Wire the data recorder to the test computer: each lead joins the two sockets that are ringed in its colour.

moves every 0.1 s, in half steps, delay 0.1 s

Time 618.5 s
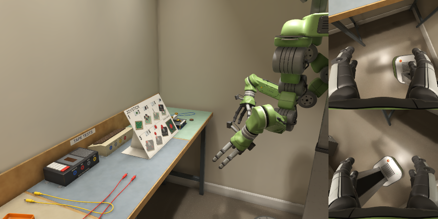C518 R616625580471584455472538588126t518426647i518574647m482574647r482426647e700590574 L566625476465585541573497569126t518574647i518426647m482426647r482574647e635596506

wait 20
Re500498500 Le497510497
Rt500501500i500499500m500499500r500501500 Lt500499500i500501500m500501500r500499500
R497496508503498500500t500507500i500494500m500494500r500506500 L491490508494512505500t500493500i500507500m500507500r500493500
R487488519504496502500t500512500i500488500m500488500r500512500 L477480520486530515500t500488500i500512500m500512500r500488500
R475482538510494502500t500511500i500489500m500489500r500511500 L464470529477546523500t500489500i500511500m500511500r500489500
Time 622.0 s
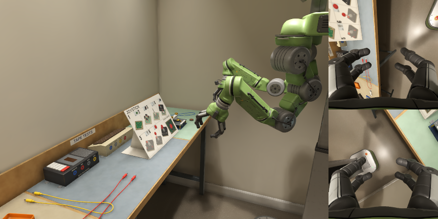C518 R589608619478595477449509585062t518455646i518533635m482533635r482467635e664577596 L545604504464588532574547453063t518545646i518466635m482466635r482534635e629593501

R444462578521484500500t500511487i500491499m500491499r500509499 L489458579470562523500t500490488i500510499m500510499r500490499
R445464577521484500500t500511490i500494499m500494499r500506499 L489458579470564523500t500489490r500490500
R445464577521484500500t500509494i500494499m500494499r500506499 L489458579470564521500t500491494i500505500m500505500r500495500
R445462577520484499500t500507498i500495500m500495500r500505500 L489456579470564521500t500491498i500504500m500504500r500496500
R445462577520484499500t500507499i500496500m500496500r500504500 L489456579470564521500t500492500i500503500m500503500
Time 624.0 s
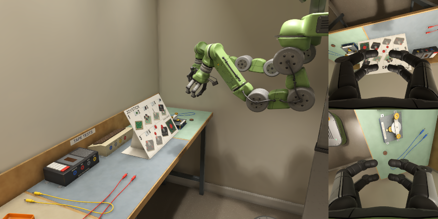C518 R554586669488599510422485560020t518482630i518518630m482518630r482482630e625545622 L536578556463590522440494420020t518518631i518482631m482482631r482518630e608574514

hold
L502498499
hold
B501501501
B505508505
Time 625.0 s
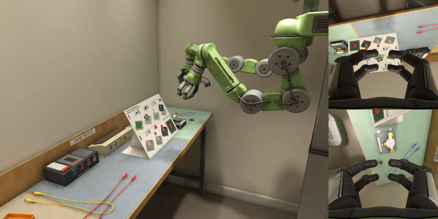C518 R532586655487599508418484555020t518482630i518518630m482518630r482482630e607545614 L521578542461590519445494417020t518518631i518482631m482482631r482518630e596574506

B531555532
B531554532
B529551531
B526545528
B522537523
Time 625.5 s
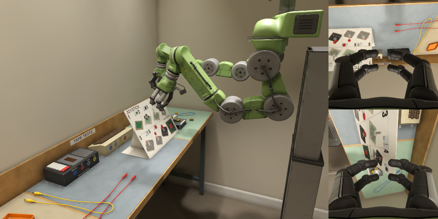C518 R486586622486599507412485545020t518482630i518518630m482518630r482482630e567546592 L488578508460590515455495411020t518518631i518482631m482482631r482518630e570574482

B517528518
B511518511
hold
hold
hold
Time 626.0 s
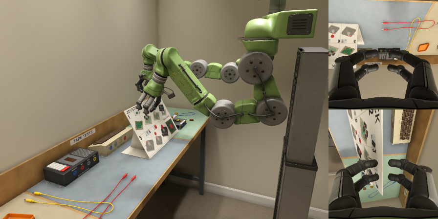C518 R470586609486599507410485541020t518482630i518518630m482518630r482482630e550546580 L478578495459590513459495409020t518518631i518482631m482482631r482518630e559574471

hold
hold
hold
hold
hold
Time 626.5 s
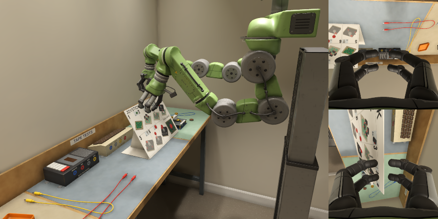C518 R471586609486599507410485541020t518482630i518518630m482518630r482482630e550545580 L478578496459590513459494409020t518518631i518482631m482482631r482518630e558574471

hold
hold
R501514492t500497500i500503500m500503500r500496500
R490532477500502500500t500496500i500504500m500504500r500495500
R485544468i500504500m500504500
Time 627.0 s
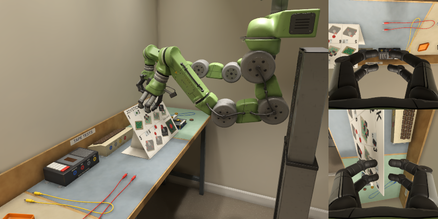C518 R470588608486599506410485541023t518480630i518519630m482519630r482481630e550546579 L479578496459590513459494409020t518518631i518482631m482482631r482518630e558574471

R484550466501502502500
R492550475
R502546485
R510542494
R511536498
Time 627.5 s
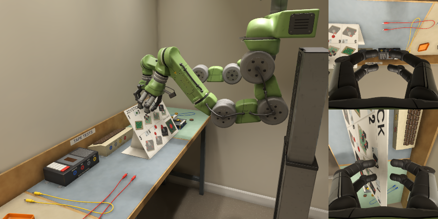C518 R467603602486599507411484542029t518478630i518523631m482523631r482477630e550554575 L479578496459590513459494409020t518518631i518482631m482482631r482518630e558574471

R507518499
R504506499
hold
Rt500504500i500497500m500497500r500503500
Rt500506500i500495500m500495500r500505500
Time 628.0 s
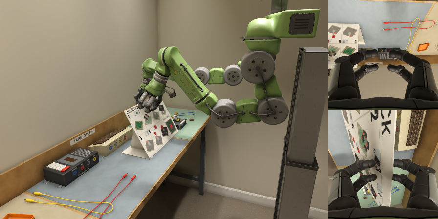C518 R468606602485599507411484542029t518478630i518523631m482523631r482477630e550556575 L479578496459590513459494409020t518518631i518482631m482482631r482518630e558574471

hold
Rt500503500i500495500m500495500r500505500
Rt500502500i500495500m500495500r500505500
Rt500502500i500495500m500495500r500505500
Rt500503500i500495500m500495500r500505500
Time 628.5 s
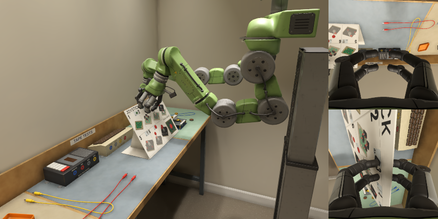C518 R468605602485599507411484542015t518484630i518515631m482515631r482484630e550556575 L479578496459590513459494409020t518518631i518482631m482482631r482518630e558574471

Rt500503500i500495500m500495500r500505500
Rt500503500i500495500m500495500r500505500
Rt500504500i500499500m500498500r500500499
Rt500504500i500500499m500500499r500500499
Rt500499500i500498499m500498499r500502499
Rt500502498i500493497m500494497r500505498
Rt500504497i500489494m500489494r500509496
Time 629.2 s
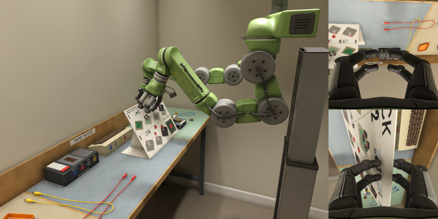C518 R468605602485599507411484542008t518488631i518512631m482512631r482488630e550556575 L479578496459590513459494409020t518518631i518482631m482482631r482518630e558574471

Rt500506496i500488493m500488493r500511494
hold
Ri500489494m500489494
Rt500505498r500510495
hold
R506498498
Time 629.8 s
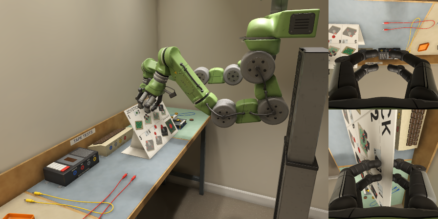C518 R468605602486599507411484542005t518489629i518510631m482510631r482489629e550556575 L479578496459590513459494409020t518518631i518482631m482482631r482518630e558574471

R519492491501500504500
R537484481501500507500
R551480474504500507500
R559478470505500509500
R560480469504500507500
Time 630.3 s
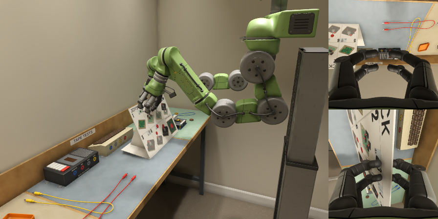C518 R476602598481598509412479542004t518490629i518510630m482510631r482490629e557564573 L479578496459590513459494409020t518518631i518482631m482482631r482518630e558574471

R559482470504500507500
R559484470502500509500e550540478
R560486471502500509500e550540481
R560488471504500507500e550536481
R560488474504500507500
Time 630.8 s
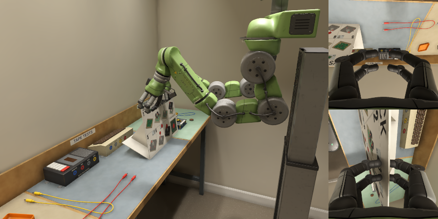C518 R493597589473595512414470541002t518490630i518507629m482508630r482490629e574577566 L479578496459590513459494409020t518518631i518482631m482482631r482518630e558574471

R557478480504494505500i500493496m500493496
R547464490503486503500
R531448508502474499500
R517438525502464493500i500494497
R509442540501458492500t500504497r500510495
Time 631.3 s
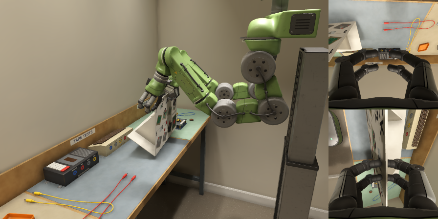C518 R502589588470595510409468527001t518490630i518507629m482507629r482490630e581577564 L479578496459590513459494409020t518518631i518482631m482482631r482518630e558574471

R508458546499458493500
R509472540499458496500
R510480533500456497500
R514486531500456497500r500509494
R512488532499458498500
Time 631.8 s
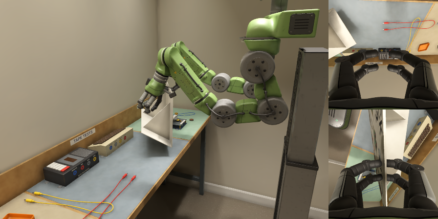C518 R504581599475597497404475485000t518491629i518507630m482507630r482491630e579563574 L479578496459590513459494409020t518518631i518482631m482482631r482518630e558574471

R512492535499458498500
R512494538499458498500
R512494538498458501500
R512494538497456503500
R513494536497456503500
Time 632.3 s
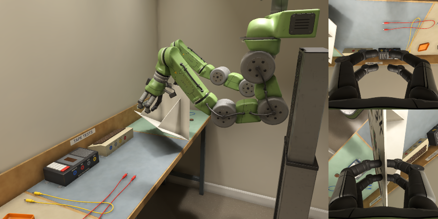C518 R507580609479597485418474449000t518491629i518507630m482507630r482491630e578555582 L479578496459590513459494409020t518518631i518482631m482482631r482518630e558574471

R513494536497458505500m500494497r500510494
R513494536497458505500
R514494538497458505500r500510493
R517494546497464505500e496458535 Le496502501
R522496558497470505500
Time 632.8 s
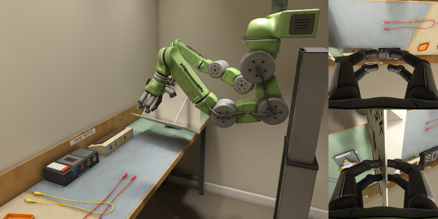C518 R510579619483595475442470424000t518491629i518507630m482508630r482491630e577548589 L479578496459590513459494409020t518518631i518482631m482482631r482518630e558574471

R528496569497476505500m500493496
R531498572497480505500
R526498560498486504500
R520498541500490503500i500494496
R511496519
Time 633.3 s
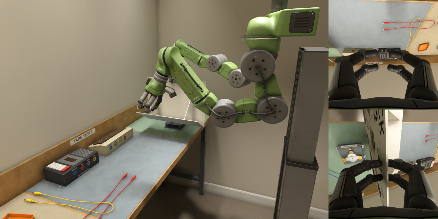C518 R516579636485594469459466416001t518490629i518507630m482508630r482491629e577541601 L479578496459590513459494409020t518518631i518482631m482482631r482518630e558575471

hold
hold
hold
hold
hold
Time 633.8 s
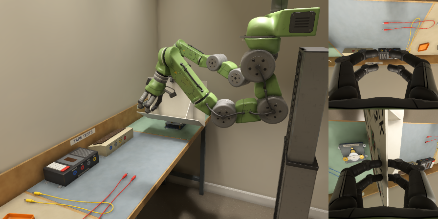C518 R517579638485594469460466415001t518491629i518507630m482508630r482491629e578541602 L479578496459590513459494409020t518518631i518482631m482482631r482518630e558575471

hold
R502496496
hold
R502494496498498501500
hold
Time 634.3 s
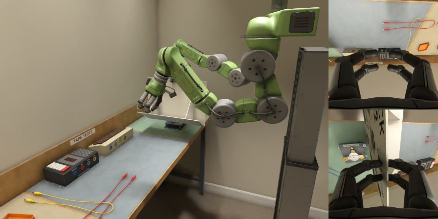C518 R517579637485594469460465415001t518491629i518508630m482508630r482491629e578540602 L479578496459590513459494409020t518518631i518482631m482482631r482518630e558575471

Rt500503498
R505506488502500499500m500492495
R509522474
R509536468502500499500
R509544474500500497500
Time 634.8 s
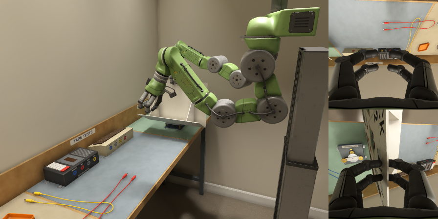C518 R517582635485594470460466415001t518491629i518508630m482508630r482491629e578543600 L479578496459590513459494409020t518518631i518482631m482482631r482518630e558575471

R507546483
R505548490e500536494
R499542490502500499500e501528492
R493532480e498522483
R488518465504500499500e496518477
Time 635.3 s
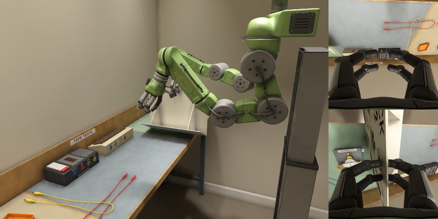C518 R518595631487595471460468414001t518491629i518508630m482508630r482491629e580553597 L479578496459590513459494409020t518518631i518482631m482482631r482518630e558575471

R482510452506500498500e494512468
R480510443506500498500t500503499e491508465
R478512445507500496500t500502500r500509495e491512465
R479514449507500496500e491514468
R481514450506500498500i500492495m500490494e492514470
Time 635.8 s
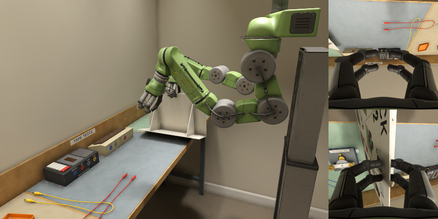C518 R511598617490597478459476412002t518491628i518509631m482509631r482491628e578557587 L479578496459590513459494409020t518518631i518482631m482482631r482518630e558575471

R482516455504500499500
R483518456503500497500
R483518456505500496500
R483518456506500498500
R484518461504500499500i500490494m500489493r500508496
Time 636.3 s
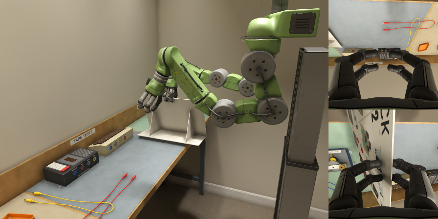C518 R506603606493598483459482411003t518491628i518510631m482510631r482491628e576560581 L479578496459590513459494409020t518518631i518482631m482482631r482518630e558575471

R487514464503500500500
R492512473503500500500t500501500i500494496m500494496r500504498
R497504487t500501500i500499500m500499500r500501500
Rt500499500i500501500m500501500r500499500
Rt500498500i500502499m500501499
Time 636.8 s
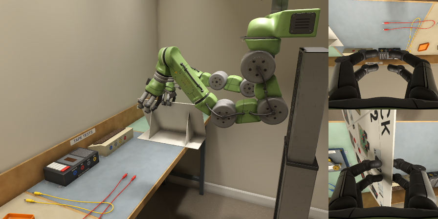C518 R504605600494599486458485410004t518491628i518511632m482511632r482491628e575562576 L479578496459590513459494409020t518518631i518482631m482482631r482518630e558575471

R502502499t500497500i500502499m500502499r500498500
Rt500497500i500503499m500503499r500497500
Rt500491502i500509500m500510500r500489502
Rt500490503i500510500m500510500r500485503
Rt500492502r500490503
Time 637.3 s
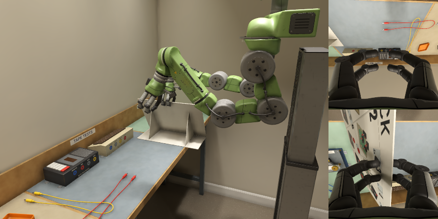C518 R503606600494599486458484410017t518483629i518517631m482517631r482484628e575563576 L479578496459590513459494409020t518518631i518482631m482482631r482518630e558575471

Rm500504499r500496501
Rm500501499
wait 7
R503498500
hold
hold
R503500500
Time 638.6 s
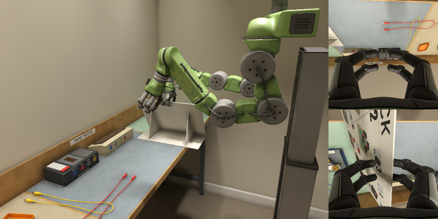C518 R503606600494599486458484410029t518478630i518523631m482522630r482477630e575563576 L479578496459590513459494409020t518518631i518482631m482482631r482518630e558575471

hold
R503496497
R502478496
R499458493
R501440492
R506434489501500502500t500503500i500496499m500497500r500502500
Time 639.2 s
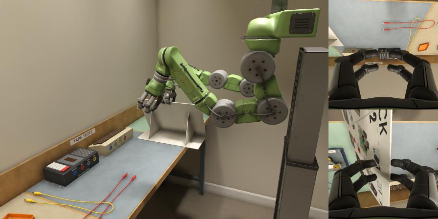C518 R503601599493599486458484410029t518478630i518523631m482522630r482477630e575560576 L479578496459590513459494409020t518518631i518482631m482482631r482518630e558575471

R523432490507502508500t500504500i500495499m500496500r500505500
R543438492515502514500t500504500m500496500
R565448496523502520500t500503498i500494497m500494497r500506498
R582458500527502524500t500499500i500499500m500499500r500501500
R588464500526502527500t500501499i500495498m500495498r500505498
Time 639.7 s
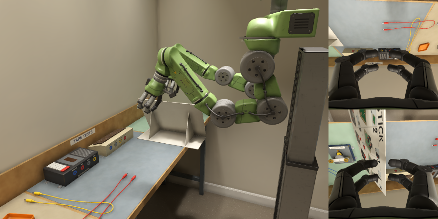C518 R513584598481598499458491409018t518482629i518517629m482517629r482483629e590560569 L479578496459590513459494409020t518518631i518482631m482482631r482518630e558575471

R586468502527502524500t500499501i500502501m500501501r500499501
R569476500521502518500t500500501i500502501m500501501
R547484502513500512500t500500501
R525492502508500506500e512526495 Le498498501
hold
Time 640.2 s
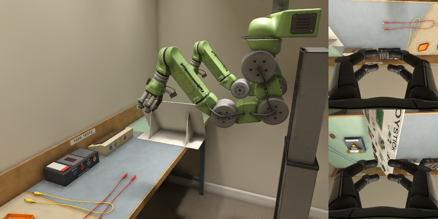C518 R530577598462591518458500409020t518482631i518518630m482517630r482483630e603574563 L479578496459590513459494409020t518518631i518482631m482482631r482518630e557575471

hold
hold
hold
hold
B501501500
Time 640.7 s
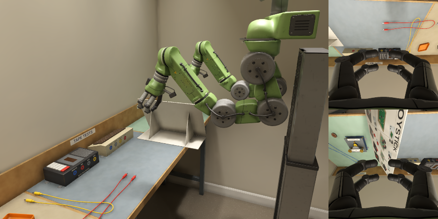C518 R530577599462591519458501409020t518482631i518518630m482517630r482482630e603574563 L479578496459590513459494409020t518518631i518482631m482482631r482518630e558575471

B507507500
B515515500
B524523500
B532530499
B539537499
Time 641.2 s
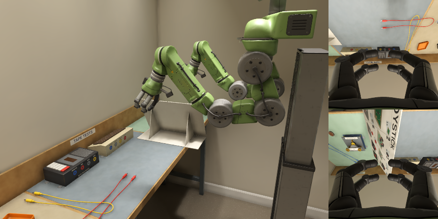C518 R525576597462591518458501409020t518482631i518518630m482517630r482482630e595574560 L473577494458590512459494409020t518518631i518482631m482482631r482518630e550575468

B544541499
B546543499
B547544499
B545543499
B542540500
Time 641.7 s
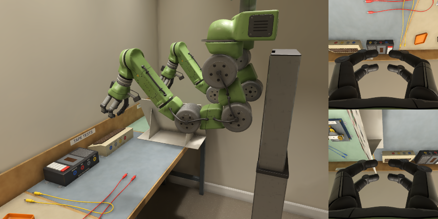C518 R489577585463591519458501409020t518482631i518518630m482517630r482482630e559574548 L436578483459590513459494409020t518518631i518482631m482482631r482518630e513575456

B538536500
B533531499
B525524499
B516516500
B507507500
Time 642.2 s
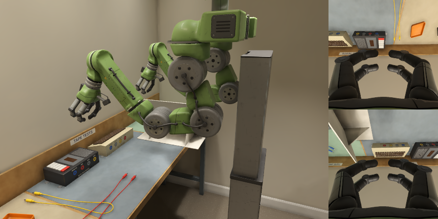C518 R465577577463591519457502410020t518482631i518518630m482517630r482482630e538574541 L413578475459590513459495409020t518518631i518482631m482482631r482518630e492574449

hold
hold
hold
hold
hold
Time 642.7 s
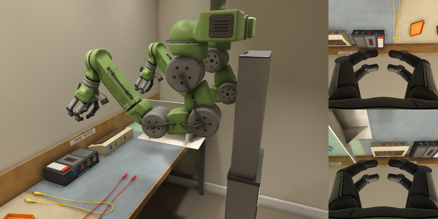C518 R467576577462591519457501410020t518482631i518518630m482517630r482482630e538574541 L414577475459590513459494409020t518518631i518482631m482482631r482518630e492575449

hold
hold
hold
hold
R509512492493516501500 L515512505496508498500
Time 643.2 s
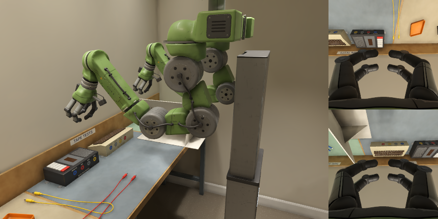C518 R465577577463591519457501410020t518482631i518518630m482517630r482482630e538574541 L412578475459590513459494409020t518518631i518482631m482482631r482518630e491575449

R507530483484532503500 L522530510490518498500
R507546475477546504500e516526488 L529552515485530495500e521526500
R511554470473556505500 L538568520481540493500
R512558468471560504500 L547578523479546492500
R514556467473560502500 L554582525478550490500
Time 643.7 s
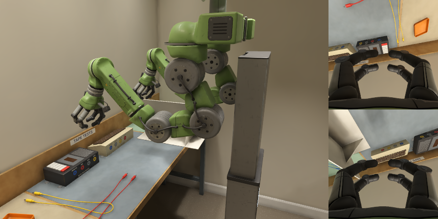C518 R467586572466593516431487429020t518482631i518518630m482517630r482482630e541578538 L419589478465593511440487421020t518518631i518482631m482482631r482518630e496579449

R515558466474562504500 L556584525478552490500
R515558468474564504500 L554584525481552490500
R512558468474562501500 L551584525482552489500
R511558470474562501500 L551584525484552488500e529514491
R512558468476562500500 L552584526487552488500e526512490
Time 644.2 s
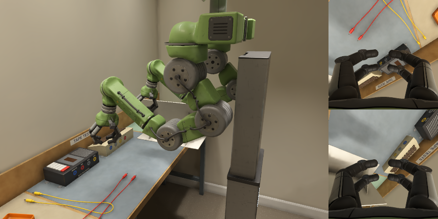C518 R470604562472595511404473491020t518482631i518518630m482517630r482482630e552582533 L435614485479598506407482466020t518518631i518482631m482482631r482518630e508587446

R513554470479558500500 L552584526488552486500
R510542475484546500500 L551586525489554488500
R508528485489532499500 L545586522491554487500
R506514492494516500500 L528588520494548487500
R502502496498506501500 L509586516495542488500
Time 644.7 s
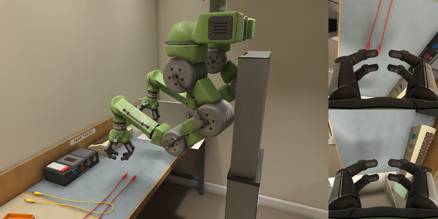C518 R472615556476597507409475534020t518482631i518518630m482517630r482482630e556583531 L447636491492600502401492512020t518518631i518482631m482482631r482518630e511591445

L498568510498532491500
L493546504499520496500
L496522501499510498500
hold
hold
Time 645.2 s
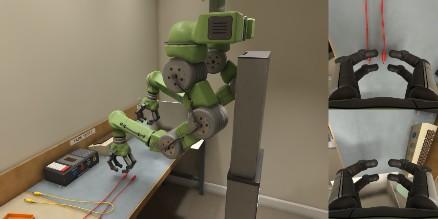C518 R472616556476597507410475537020t518482631i518518630m482517630r482482630e556583531 L447652494500600499407500538020t518518631i518482631m482482631r482518630e508594447

hold
hold
hold
R500500500 L499498498
L499498498
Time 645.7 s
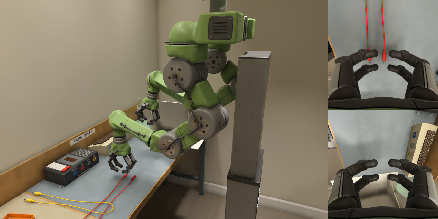C518 R472615556476597507410475536020t518482631i518518630m482517630r482482630e556583531 L447652494500600499407500538020t518518631i518482631m482482631r482518630e508594447

hold
hold
L500520500503498500500
L497542500
L496548498
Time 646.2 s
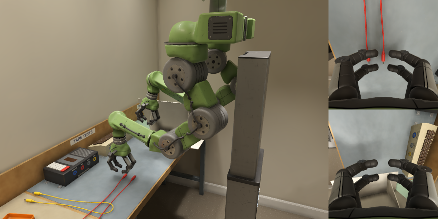C518 R472616556476597507410475536020t518482631i518518630m482517630r482482630e556583531 L447655494500600500407500537020t518518631i518482631m482482631r482518630e508596448

L497542500
L500536500
L503530500
L504516499
L502504499
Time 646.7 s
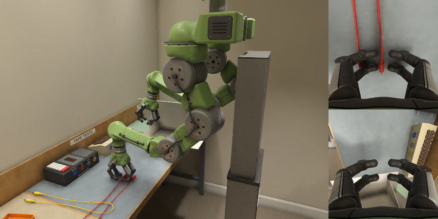C518 R472616556476597507410475536020t518482631i518518630m482517630r482482630e556583531 L446665494500600500407500537020t518518630i518482630m482482630r482518630e508599448

Lt500495500i500505500m500505500r500495500
R500500500
hold
Lt500497500i500504500m500504500r500495500
Li500504501m500504501
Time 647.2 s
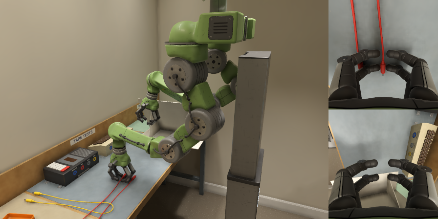C518 R472616556476597507410475536020t518482631i518518630m482517630r482482630e556583531 L446665495499600501407499537010t518513630i518487630m482487630r482513630e507599448

Lt500497501i500504501m500499501r500500501
Lt500497500i500504500r500501500
Lt500496500i500505500
Lt500496500i500505500
hold
